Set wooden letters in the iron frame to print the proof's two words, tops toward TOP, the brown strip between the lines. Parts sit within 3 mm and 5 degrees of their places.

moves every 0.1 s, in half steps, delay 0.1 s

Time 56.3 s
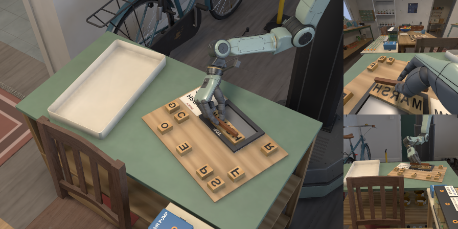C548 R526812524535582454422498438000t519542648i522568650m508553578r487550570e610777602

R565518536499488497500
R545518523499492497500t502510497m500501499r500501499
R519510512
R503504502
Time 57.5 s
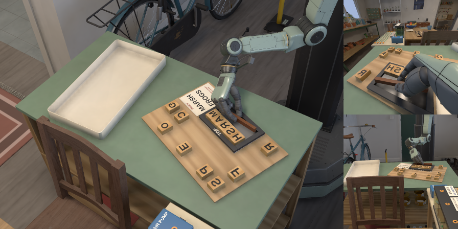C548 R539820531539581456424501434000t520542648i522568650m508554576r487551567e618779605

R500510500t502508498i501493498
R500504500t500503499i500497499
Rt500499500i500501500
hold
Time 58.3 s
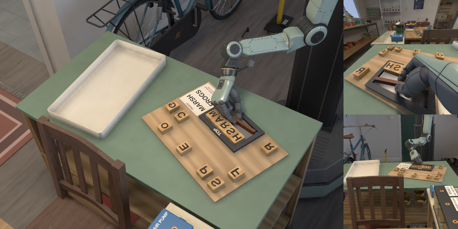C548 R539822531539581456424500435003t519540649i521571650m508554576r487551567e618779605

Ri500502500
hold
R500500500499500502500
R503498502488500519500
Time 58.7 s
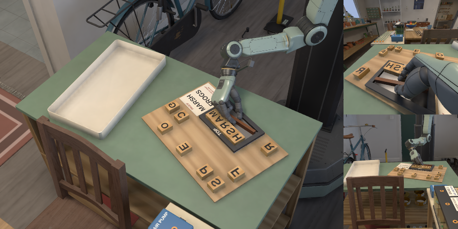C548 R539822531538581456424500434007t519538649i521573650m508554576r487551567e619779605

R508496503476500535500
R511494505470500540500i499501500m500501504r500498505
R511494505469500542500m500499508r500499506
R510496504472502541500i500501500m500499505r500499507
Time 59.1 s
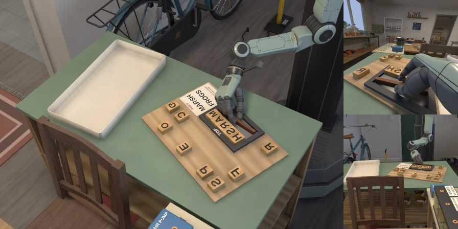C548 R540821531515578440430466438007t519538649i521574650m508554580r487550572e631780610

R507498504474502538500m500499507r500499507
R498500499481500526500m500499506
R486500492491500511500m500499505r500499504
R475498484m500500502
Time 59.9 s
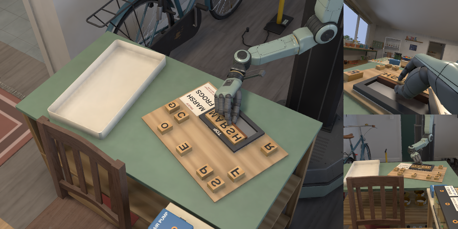C548 R534820527500571430438445444007t519537649i521574650m508552589r487548580e629780609

hold
Rt500501500
hold
hold
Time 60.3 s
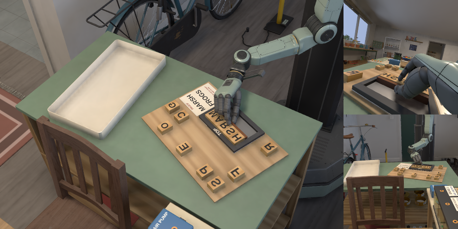C548 R534820527500571430438445444007t519537649i521574650m508552589r487548580e629780609

R503482502t500502500
R510454506
R511450497505506496500t500498500i499504500
R508462479509516489500t500493500i499507500
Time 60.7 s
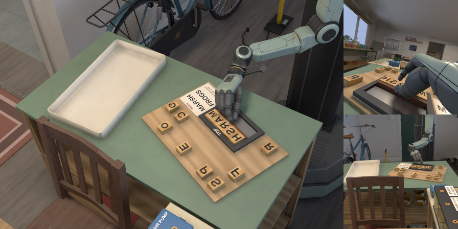C548 R535813528500572431436447444007t520538649i521575650m508552589r487548580e633780610

R504474467510522485500t500490500i499510500
R502486466511524483500t500489500i499510500
R502496466511524486500
R502500466510524487500m500500501
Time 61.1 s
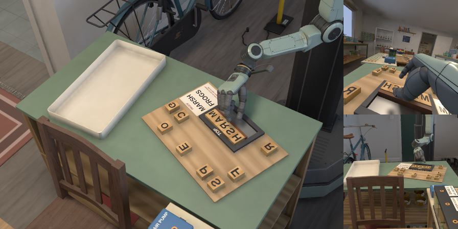C548 R536810520497578437422459453025t519526649i520587650m508552589r487548580e636780611

R503500469510524487500
R502500471509524489500
R502502471509524489500
R503504469509524489500
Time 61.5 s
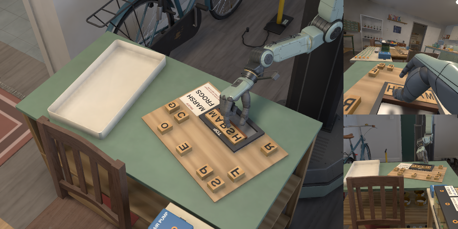C548 R536810514494583444411470466026t519525649i520588650m508552590r487548580e634780610

R503502469508526491500
R502502466508528491500
R503502464506530490500
R504502460506534490500
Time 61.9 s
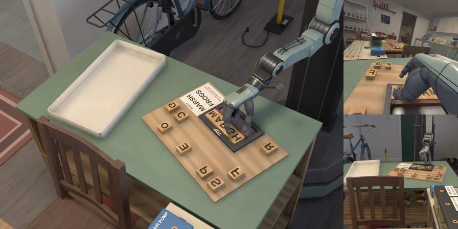C548 R537811506489586451404479484026t519525649i520588650m508552590r487548580e630780606

R503502457506536490500
R503500450505542492500
R503502446504546493500
R507502440501550494500
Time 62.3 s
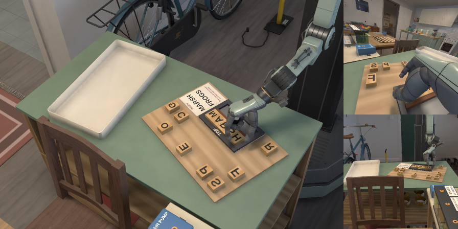C548 R537811496481589459402485514026t519525649i520588650m508552590r487548580e623778592

R506500438498554496500
R506500438495554497500
R507502443491550499500
R508502446490546501500
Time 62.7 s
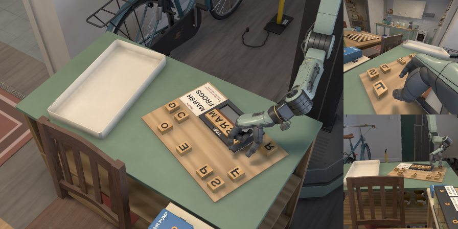C548 R538812483467588465416488552026t519525649i520588650m508552590r487548580e618770570

R506502452488540500500
R506502457487536501500
R504504460487534501500
R504504463487532501500
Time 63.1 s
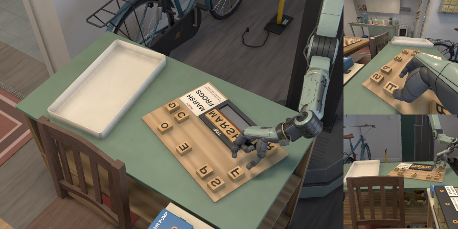C548 R539812473455584469435493575026t519525649i520588650m508552590r487548580e615759551

R505506465487528501500
R503506476490520501500
hold
R500500500498502499500
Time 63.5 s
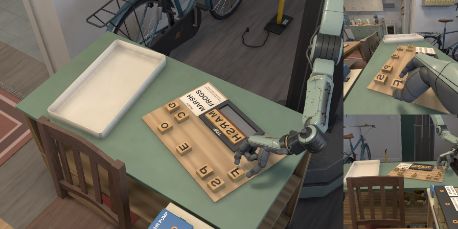C548 R539813468449581470447498585026t519525649i520588650m508552590r487548580e613749540

hold
hold
R483518508
R467534515
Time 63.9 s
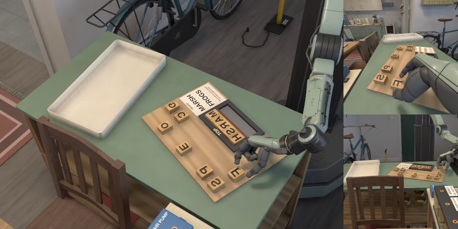C548 R538815469450581470447499585026t519525649i520588650m508552590r487548580e612749540

R474538512
R490534505t500503500i500497500
R499522502t500507500i500493500
R500508500t500510500i501491500
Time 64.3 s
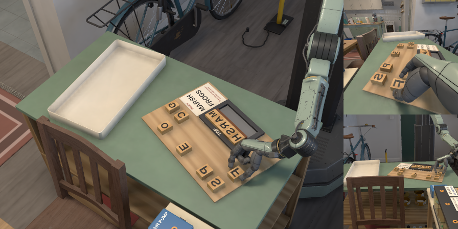C548 R534822470450581470447499585022t519528649i520585650m508552590r487548580e609746538

R500504500t500505500
Rt500501499i500496499
Rt500505498i500493498m500500498r500500498
Rt501510497i501490497m500499496r500500496
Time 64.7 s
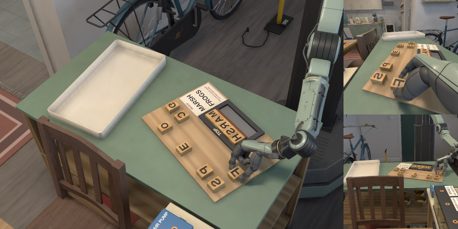C548 R534822470450581470447499585018t519530649i520581650m508552589r487548579e609745538

Rt501511498i502490498
Rm500500496r500500496
R500496500i501490498m500500496r500500497
R500476500m500500496r500500497
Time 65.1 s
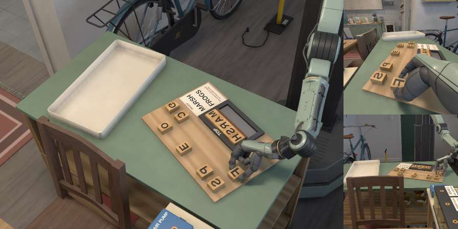C548 R534822470450581470447499585017t520531649i521581650m508552584r487548574e609746538

R500456500m500500496r500501497
R499454513
R498468534m500500496r500501497
R499478547
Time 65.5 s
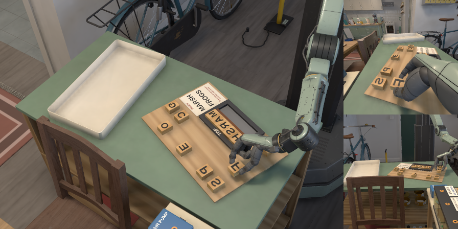C548 R534813473450581470447499585017t520531649i520581650m508552579r487549571e611754546

R498480553m500501497r500501497
R497488569
R496496585
R497500599m500501499r500501499
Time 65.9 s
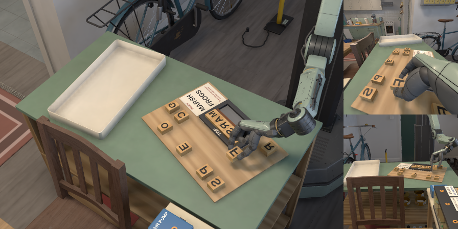C548 R534810488450581470447499585017t520531649i520581650m508553577r487550568e614766561

R495500606
R496502608
R496502608
R497500607
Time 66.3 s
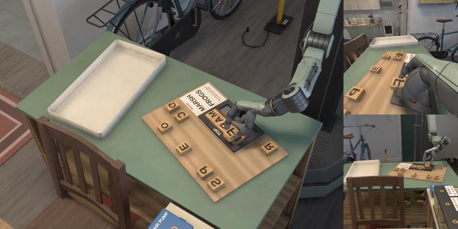C548 R533810512450581469447499585018t520531649i520581650m508554576r487551567e620775582

R497500607
R497502607
R495504606
R497512592
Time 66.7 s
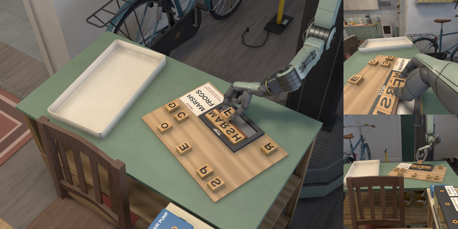C548 R532811536450581469447499585018t520531649i520581650m508554576r487551567e628780600

R498518572
R499516544
hold
hold
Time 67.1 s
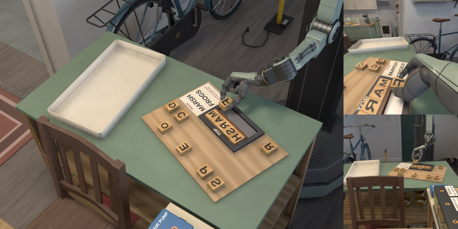C548 R532813547450581469447499585018t520531649i520581650m508554576r487551567e632780608

R500500500
hold
hold
hold
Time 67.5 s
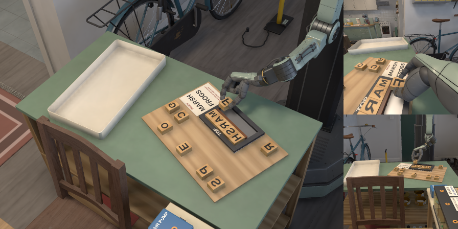C548 R532813547450581470447499585018t520531649i520581650m508554576r487551567e632780607

R500500500
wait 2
R500512504
R499524506500498500500
R494520501
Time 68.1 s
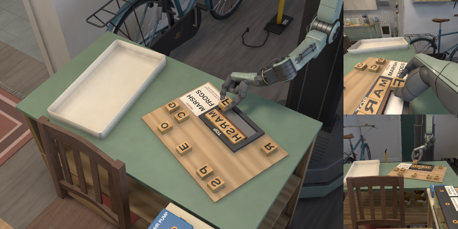C548 R532815547450581470447499585018t520531649i520581650m508554576r487551567e633780608

R495510497
R496508495
R498512499
R500512500
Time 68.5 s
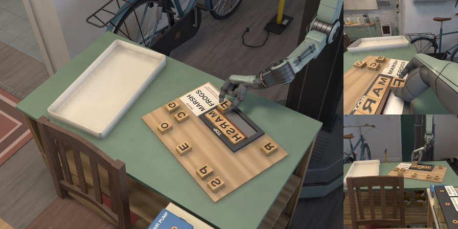C548 R531818547450581469446499584018t520530649i520581650m508554576r487551567e632780608

R500514500t500507498i501493498
R499512502t500503500i500498500
Rt500501500i500501500
Rt501500500
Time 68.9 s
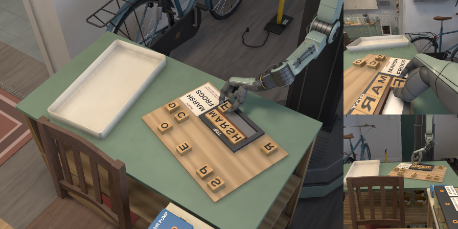C548 R531820547450581469446499584019t519529649i520581650m508554576r487551567e632780608

Rt500500499i500501500
Rt500499500i500501500
Rt500497500i500503500
Rt500496500i500504500
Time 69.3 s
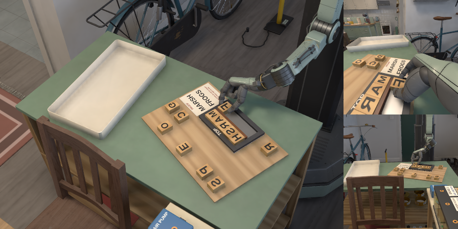C548 R531820547450581469446499584021t520528649i520583650m508554576r487551567e632780608

hold
Rt500499500m500499506r500498505
Rt500501500m500499507r500499506
Rm500500507r500499506
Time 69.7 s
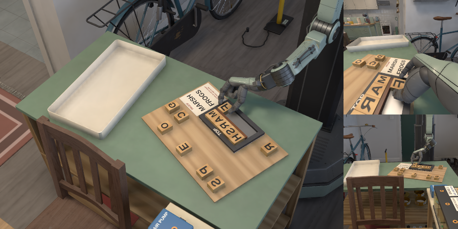C548 R531820547450581469446499584026t520525649i520586650m508553579r487550570e632780608

Rm500500507r500499507
Rm500500506r500499506
Rm500500503
Rm499500502r500500502
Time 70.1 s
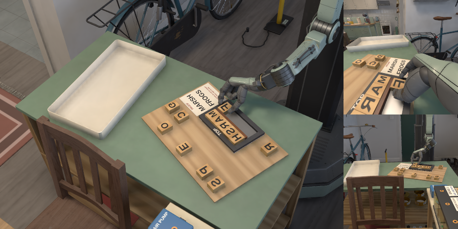C548 R531820547450581469446499584025t520525649i520586650m508552588r487549579e632780608

hold
R501500498
Rm500500501
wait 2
R501482498
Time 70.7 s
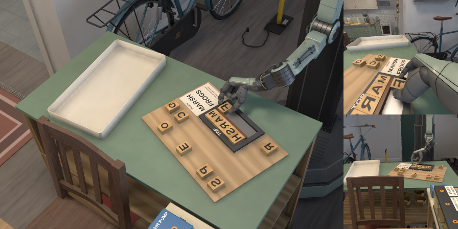C548 R531820547450581469446499584025t520525649i520587650m508552589r487549580e632780608

R505466492t500499500i500501500
R528464463
R551472433
R561484418
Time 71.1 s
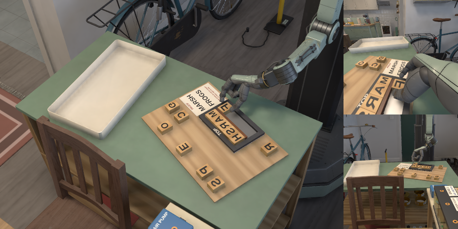C548 R535814541450581469446499584026t520525649i520588650m508552590r487549580e631780605

R566496414
R566500414500500500500
R566502414
R565502415
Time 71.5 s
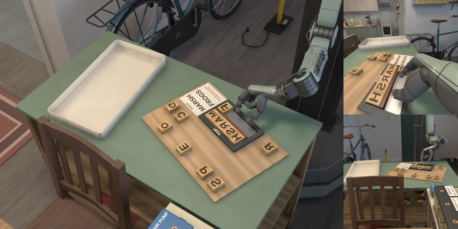C548 R550813523449581470447498585026t520525649i520588650m508552590r487549580e629779594

R567500415
R567502415
R565502415499500497500
R556504426
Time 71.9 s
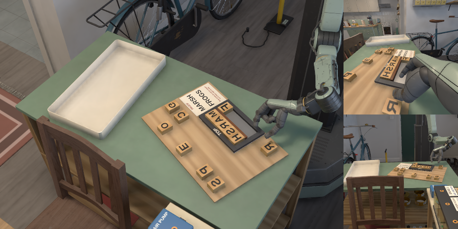C548 R564813504449580470447498585026t520525649i520588650m508552590r487549580e629775579

R545504443
R524502470
R505500492
R500500500
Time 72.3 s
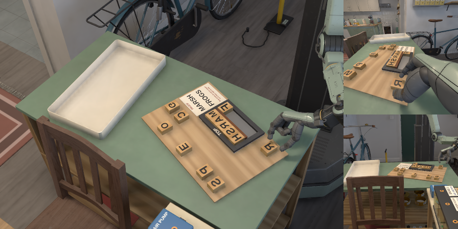C548 R572814494449581470447498585026t520525649i520588650m508552590r487549580e630773572

hold
R497502501
R483518508
R469532516
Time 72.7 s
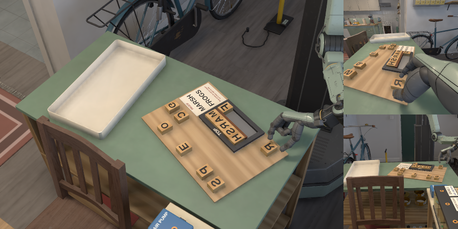C548 R571814494450581470447499585026t520525649i520588650m508552590r487549580e630773573

R474536515
R489534507t500502500i500497500
R497522501t500505500i500494500
R500510500t500508500i500491500
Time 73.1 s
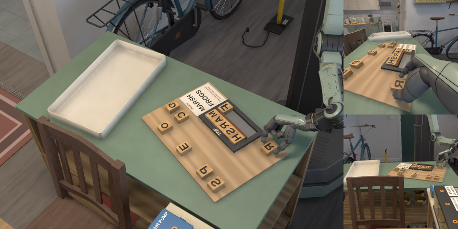C548 R567822497450581470447499585024t520526649i520586650m508552590r487549580e629774574

Rt500510500
Rt500502500i500497499
R500502500t500502499i501494498m500500499r500500499
Rt500506498i501490497m500500496r500500496
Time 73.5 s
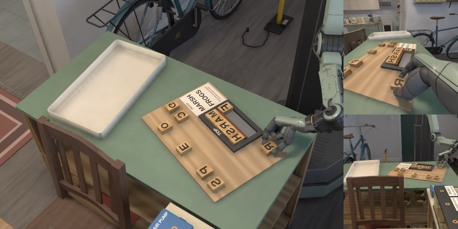C548 R567822497450581470447499585018t520530649i520582650m508552590r487549580e629774574

Rt500510498i501489498
Rm500500496r500500496
R500496500m500500496r500500497
R500474500m500500496r500500497
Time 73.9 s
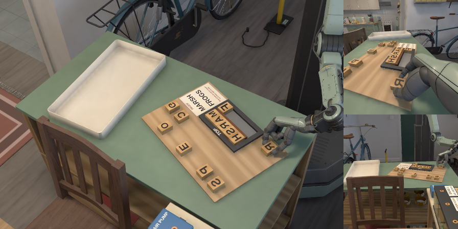C548 R567822497450581470447499585018t520530649i520580650m508552585r487549575e629774574

R497450505t501510498m500500496r500501497
R480446528
R463458552m500500496r500501497
R452476569
